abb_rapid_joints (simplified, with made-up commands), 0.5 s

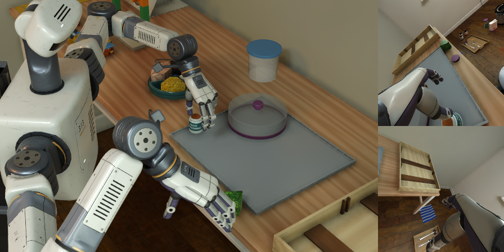R joints 93 73 -48 120 -94 103 -137, 437 -331 334, 0 0 -100, 100 0 0, 96, tips 15 -12 123, 21 106 124, 4 106 125, -13 107 122, -28 104 102. L joints 109 97 -111 130 98 -55 -19, 384 316 99, 0 1 -100, -65 76 1, 72, tips 15 -3 125, 24 -90 126, 6 -90 126, -10 -40 66, -22 -39 60. Torso joints 673. Base. Camera 507 -1153 1156, -8 80 -59, 100 10 -1
T_ROB_R: MoveAbsJ [92.6,73.1,-47.5,120.4,-93.6,102.7,-136.7], v10, fine, tool0;
T_ROB_R: g_MoveTo 96.0;
T_ROB_R: Set_thumb [14.9,-12.0,123.1];
T_ROB_R: Set_index [21.1,105.7,124.2];
T_ROB_R: Set_middle [4.0,106.3,125.3];
T_ROB_R: Set_ring [-12.5,106.7,121.6];
T_ROB_R: Set_little [-28.1,104.4,102.2];
T_ROB_L: MoveAbsJ [109.3,97.1,-111.0,130.4,98.2,-55.0,-19.1], v10, fine, tool0;
T_ROB_L: g_MoveTo 71.8;
T_ROB_L: Set_thumb [15.0,-3.3,124.6];
T_ROB_L: Set_index [24.0,-90.3,125.7];
T_ROB_L: Set_middle [6.4,-90.0,125.7];
T_ROB_L: Set_ring [-9.8,-40.0,65.8];
T_ROB_L: Set_little [-21.6,-38.7,59.9];
Set_torso [672.6];
Set_base [0.0,0.0,0.0];

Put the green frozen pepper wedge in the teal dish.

T_ROB_R: MoveAbsJ [92.5,73.3,-47.5,120.5,-93.6,102.6,-136.7], v10, fine, tool0;
T_ROB_L: MoveAbsJ [107.3,69.4,-112.8,135.5,65.0,-51.4,42.4], v300, fine, tool0;
T_ROB_L: g_MoveTo 71.6;
T_ROB_L: Set_thumb [15.1,-2.8,124.7];
T_ROB_L: Set_middle [6.3,-90.7,125.7];
T_ROB_L: Set_ring [-9.9,-40.4,65.7];
T_ROB_L: Set_little [-21.3,-38.7,59.9];
Set_base [-0.1,-0.1,0.0];
